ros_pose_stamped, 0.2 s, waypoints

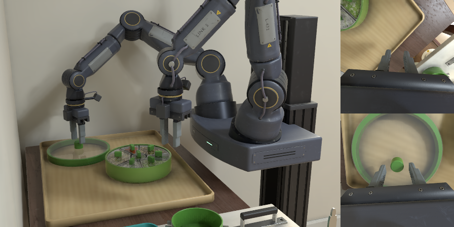R 563 -270 74, 0 0 -100, -34 94 0, 52. L 362 199 195, 0 0 -100, -57 82 0, 28. Base. Camera 728 1247 595, -32 -91 -28, -94 33 -1
right_pose: {position: {x: 0.5628, y: -0.2703, z: 0.0739}, orientation: {x: 0.172, y: -0.985, z: 0.000, w: 0.001}}
right_gripper: {position: 0.0521}
left_pose: {position: {x: 0.3620, y: 0.1990, z: 0.1951}, orientation: {x: 0.300, y: -0.954, z: 0.000, w: 0.000}}
left_gripper: {position: 0.0285}
base: {forward: 0.0000, left: 0.0000, turn_left: 0.000}

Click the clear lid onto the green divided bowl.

right_pose: {position: {x: 0.5629, y: -0.2705, z: 0.0557}, orientation: {x: 0.172, y: -0.985, z: 0.000, w: 0.000}}
left_pose: {position: {x: 0.3620, y: 0.1989, z: 0.1951}, orientation: {x: 0.300, y: -0.954, z: 0.000, w: 0.000}}
base: {forward: -0.0001, left: 0.0000, turn_left: 0.000}
